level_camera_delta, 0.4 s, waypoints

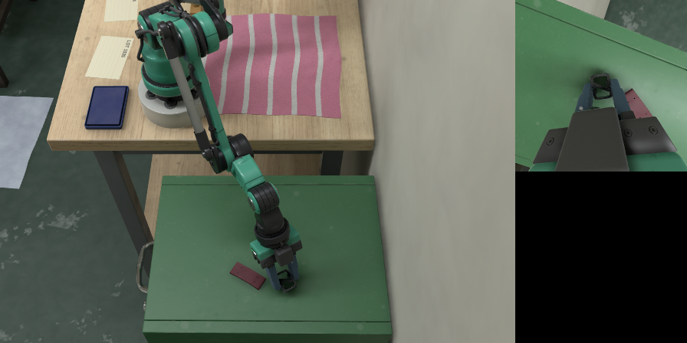R 24 937 417, 18 93 -33, -87 0 -50, 27. Camera 959, -2 83 56, 100 2 0

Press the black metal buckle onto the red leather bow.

R453478510500460499473
